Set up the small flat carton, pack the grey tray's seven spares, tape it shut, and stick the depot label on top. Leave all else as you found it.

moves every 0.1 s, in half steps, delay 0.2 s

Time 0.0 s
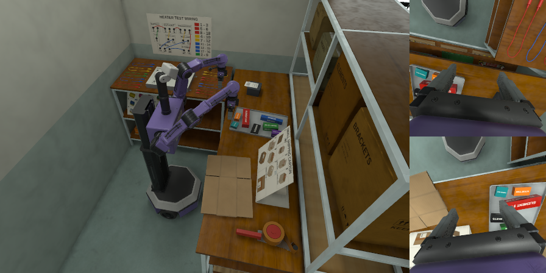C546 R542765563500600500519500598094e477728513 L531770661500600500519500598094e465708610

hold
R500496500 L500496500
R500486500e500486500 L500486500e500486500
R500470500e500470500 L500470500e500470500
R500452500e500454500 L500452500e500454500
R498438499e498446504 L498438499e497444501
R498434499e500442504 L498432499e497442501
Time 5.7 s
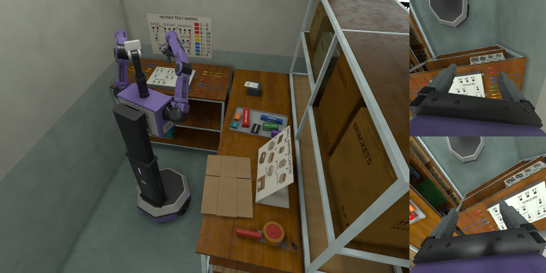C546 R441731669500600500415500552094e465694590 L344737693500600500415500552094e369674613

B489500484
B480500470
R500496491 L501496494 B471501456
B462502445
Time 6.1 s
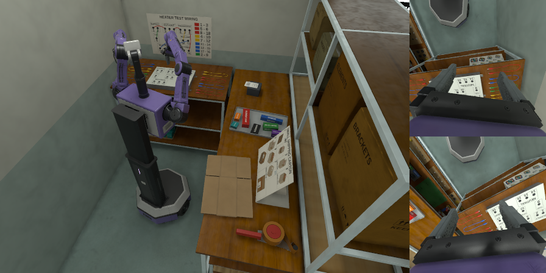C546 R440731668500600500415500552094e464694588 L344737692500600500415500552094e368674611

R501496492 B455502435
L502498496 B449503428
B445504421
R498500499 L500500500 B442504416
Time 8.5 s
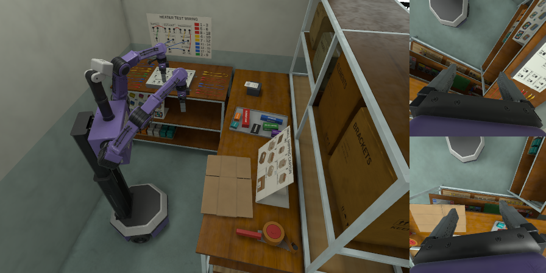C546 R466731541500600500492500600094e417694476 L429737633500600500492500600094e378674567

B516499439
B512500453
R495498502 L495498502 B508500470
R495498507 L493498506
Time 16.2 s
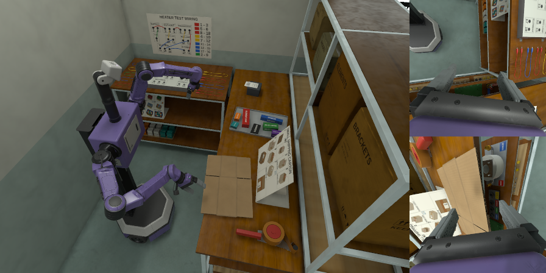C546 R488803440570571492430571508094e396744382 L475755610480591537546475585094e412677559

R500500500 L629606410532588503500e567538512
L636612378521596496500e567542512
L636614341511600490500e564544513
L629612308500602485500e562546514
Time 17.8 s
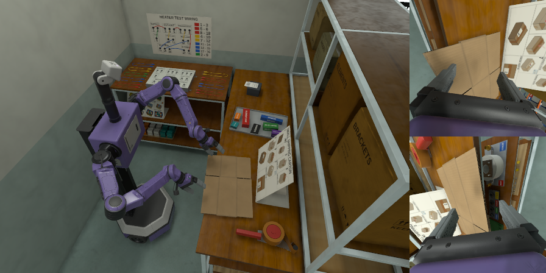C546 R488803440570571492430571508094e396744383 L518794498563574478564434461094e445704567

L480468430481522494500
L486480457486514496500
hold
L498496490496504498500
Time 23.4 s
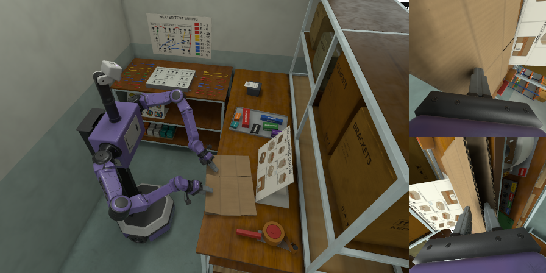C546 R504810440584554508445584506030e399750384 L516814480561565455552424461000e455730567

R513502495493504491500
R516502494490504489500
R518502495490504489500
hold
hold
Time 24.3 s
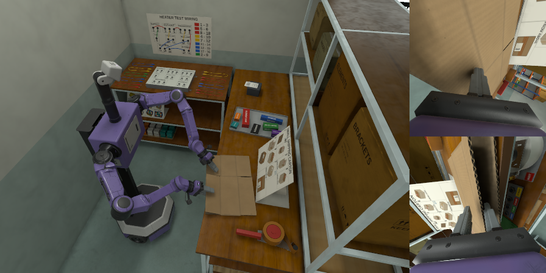C546 R507810439587549503451587502030e401752386 L516814480561565455552424461000e455730567

R503502499
hold
hold
R501502498
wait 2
R503498499500500500470 L493502501499492497500
R504494500 L488492502498484495500
R504490500e496502498 L486484503495478491500
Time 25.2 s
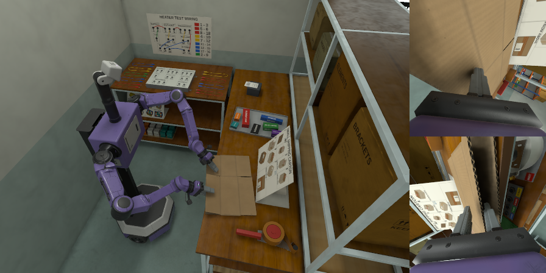C546 R507810438587549503451587502030e401752386 L516814480561565455552424461000e455730567

R504490500 L481478498494476489500
R504492500500500504500 L459478484492472479500e504524491
R504492500500500509500 L433484464489470471500e505546463
R507490499500500520500 L428494434485468465500e501568426
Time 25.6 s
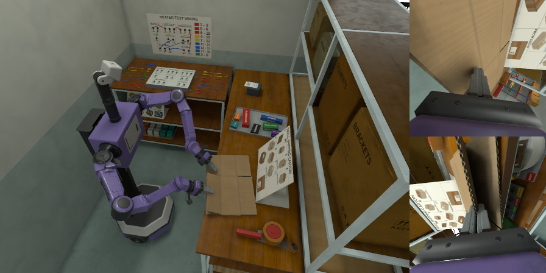C546 R508809438587548503452587502007e400752386 L514812480569561460552420469000e455731568

R507490499501500527500 L445500415482466462500e493584396
R505492498502500525500 L481510418483466460500
R504494500503500519500 L512518438484468462500
L533522464489476471500
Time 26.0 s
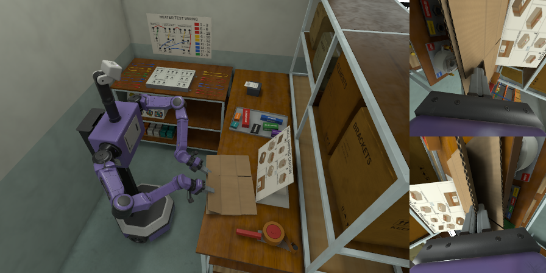C546 R509808438583556503444583502007e402749386 L505811471584545470541410483000e456739560

R502496501 L538522484
R501484503500500504500 L530520496
R500468504 L520518500
R501436513 L511514500
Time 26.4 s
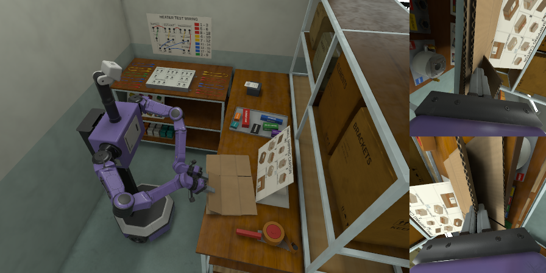C546 R509807438580560504439580502007e403747387 L509814464593530479529405493000e453750546

R499406523501500503500
R500384539
R501374557e514450513
R503374578
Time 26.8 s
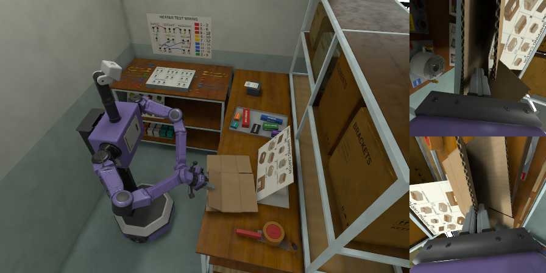C546 R509797440579561502439579503007e403743387 L511815464593529479528404493000e452752545

R505380594
R507390610502498505500
R508404621502498510500
R512420634503496514500e567442581
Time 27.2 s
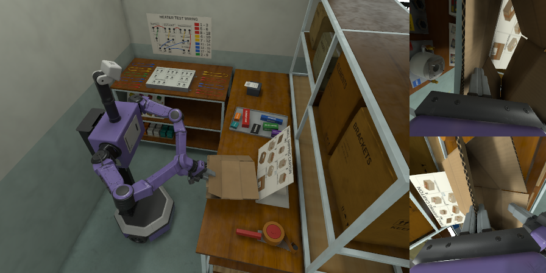C546 R510778451579561502439579503007e407735390 L511815464594529479528404493000e452752545

R510436642502496516500e570450594
R512456649502496516500e570460605
R511472644502496516500e565472607
R508486608e546482581
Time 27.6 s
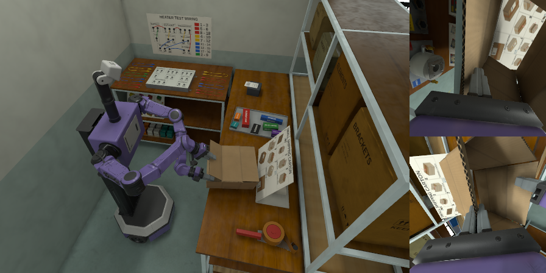C546 R511766470575566502434575503008e417725402 L511815464594528479528404493000e452752545

R504494565503496508500
hold
R499498506
hold
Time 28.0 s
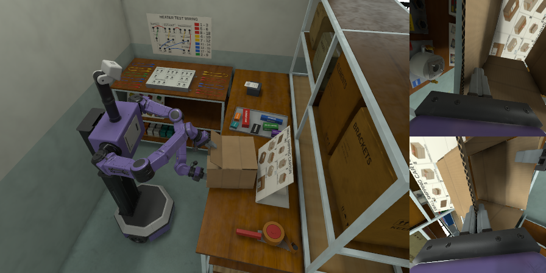C546 R513763487571570503430571503008e425721416 L511815464594528479528404494000e452752545

hold
R502510545502500505500
R506522587502500510500e533502575
R509538620e541510601
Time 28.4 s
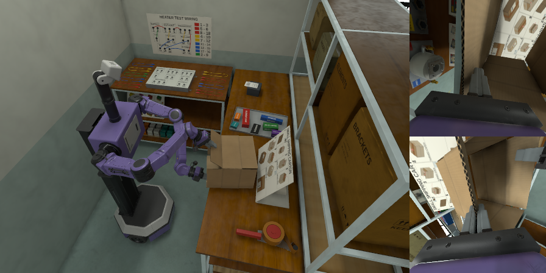C546 R513763487571570503430571503007e426721416 L511815464594529479528404493000e452752545

R509550626e540520604 L500506500
R507558610e532526592
R507558590e525528578
R504552567
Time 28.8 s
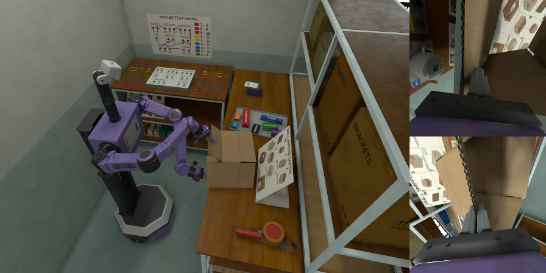C546 R513768504569572503428569503008e431722429 L511815464594528479528404494000e452752545

R502538545 L494504499
R501502498 L462494507e507500518
R497462451 L423484517500502504500
R493434410 L392478543504508511500
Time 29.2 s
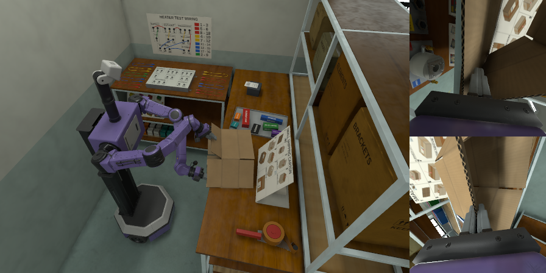C546 R514775514569572503428569503008e434725440 L511815464594528479528404493000e452752545

R489424390502498505500e468468403 L386478566507516518500
R486422387502500512500e465472409 L411484599511524524500
R488420392503502519500e466476422 L441492627513528530500e518418645
R492416398502502525500e467476440 L469496646514528532500e504412661
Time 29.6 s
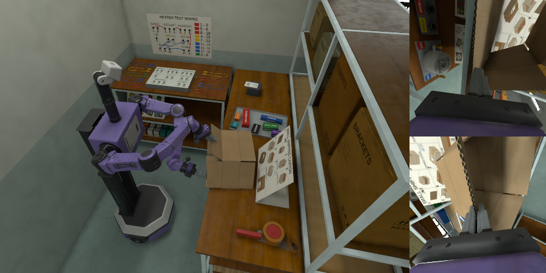C546 R513766502569573504427569502008e431722431 L496812471591534475533406490000e454749552

R495414400502502529500e472476455 L483500654514528534500
R495412400503500534500e476476470 L494500654512526532500
R494410397502500536500e479474482 L503500654511522529500
R493414395502500536500e485474494 L515498652509520524500
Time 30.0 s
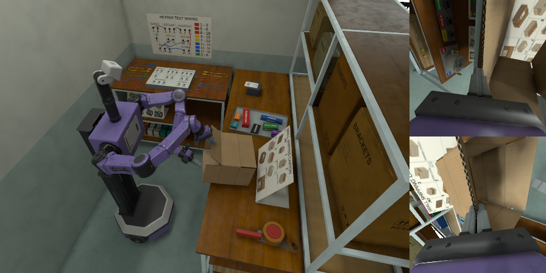C546 R512754486559580504420559504007e426718420 L491812492579550465545414478000e456736575

R494422393503500538500e489478504 L523498652507516518500
R496430389503498538500e496480514 L532500651506514516500
R498440384502500540500e503484528 L532498642505512513500e419476615
R499452377502500540500e512488542 L524498604504508511500e440486583
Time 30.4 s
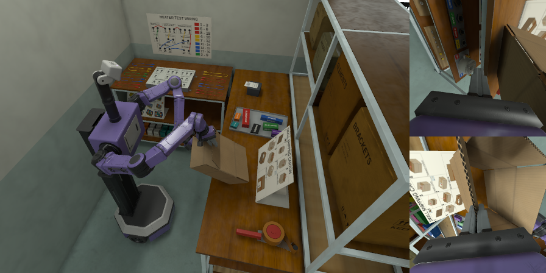C546 R512741470543590505410543504007e424715418 L493812516569561461552421468000e448725599

R501462378500500539500e522492560 Le462494547
R500476409501500529500 L506500522
hold
hold
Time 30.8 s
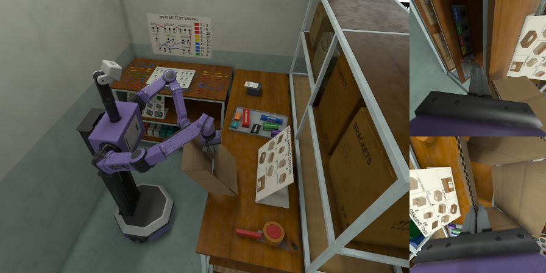C546 R511734452522597506403522504007e425713423 L496812532563565459555424465000e437723614

hold
R498498499
hold
hold
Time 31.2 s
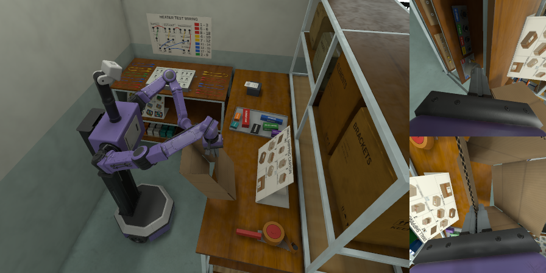C546 R512733447518598506402518504007e426712428 L497812532563566459555425464000e437723615

hold
L500492500
L499480502e490494509
L499462502e481484514
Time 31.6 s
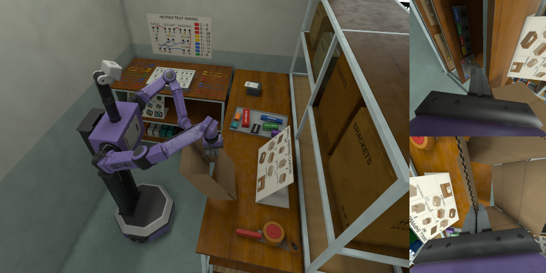C546 R512733447518598506402518504007e426712428 L497812532563566459555425464000e437722615

L499448502e477476514
L498448499
L498456499
L500472500
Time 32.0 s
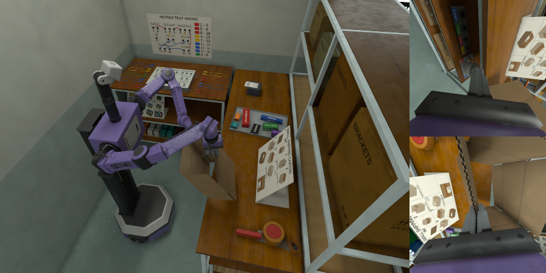C546 R512733447518598506402518504007e426712428 L497806532563566459555425464000e435721616

hold
hold
hold
hold
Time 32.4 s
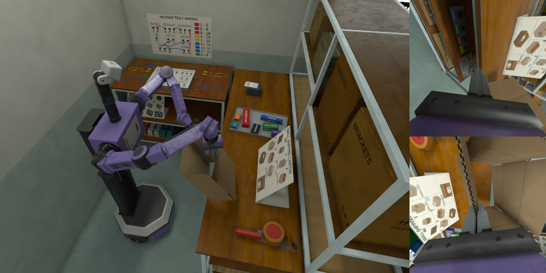C546 R512733447518598506402518504007e426712428 L497802532563566459555425464000e433717617

B504500500
B515500501
B531500502
R509504500501500503500 B546500501
B556500500
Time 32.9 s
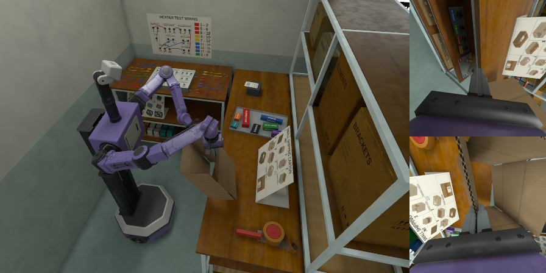C546 R513732448518598506402518504007e429712428 L498801533564565460555424465000e434717617

B560500502
B557500503
B548500503
B534499501
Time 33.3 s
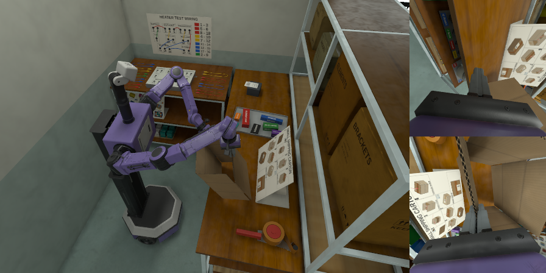C546 R536733446517598507401517503007e451712426 L519802531564566460556425465000e453717615

B518499500
hold
hold
L494496499
